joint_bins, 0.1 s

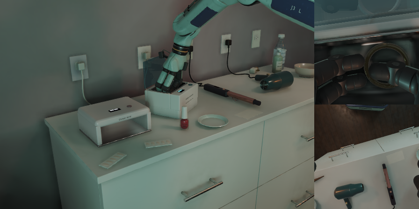R joints -35 32 4 74 -51 106 -82, 532 28 418, 0 0 -100, 0 100 0, 152, tips 0 -92 177, 15 90 178, -15 90 178. L joints 11 58 -11 56 -42 59 113, 777 491 63, 15 23 -96, 67 -74 -7, 3, tips 0 14 158, 15 -12 160, -15 -11 160. Torso joints 517. Camera -333 818 457, 91 -23 -35, -26 -97 -3

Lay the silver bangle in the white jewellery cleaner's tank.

128 128 128 128 128 129 128 255 128 128 128 128 128 128 128 128 128 128 125 130 129 126 130 128 15 128 128 128 128 127 128 128 128 128 127
